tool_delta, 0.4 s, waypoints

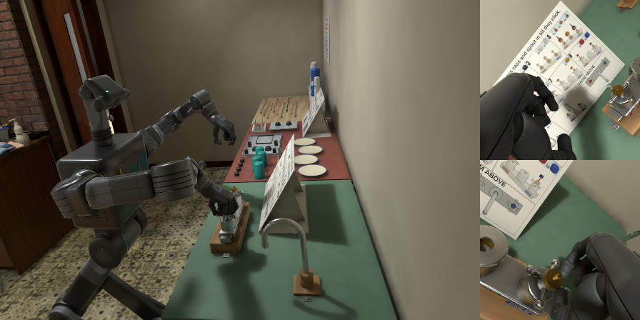R -120 617 1040, 0 100 0, 99 0 -16, 4, tips 13 32 107, 18 58 108, 7 45 63, -10 42 56, -22 42 51. L -112 455 1344, 0 100 0, -87 0 49, 19, tips 17 -23 107, 17 -71 108, 7 -43 74, -10 -40 66, -21 -39 60. Base. Camera 747, -4 36 93, 99 11 0

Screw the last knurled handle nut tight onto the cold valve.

R499500499500500500521t502489500i497521499m500500507r500499506l500498504 L501501500500500500499t500500500i500500500m500500499r500500499l500500500
